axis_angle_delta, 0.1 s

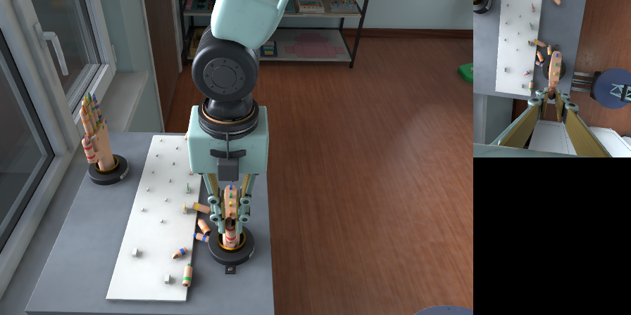R 759 -51 967, 0 0 -100, -100 -1 0, 18. Base. Camera 741 404 1544, 1 -74 -67, -100 -2 1

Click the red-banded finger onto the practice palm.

position: 0.0 0.0 -0.3; gripper: 0.0
base: 0.0 0.0 0.0
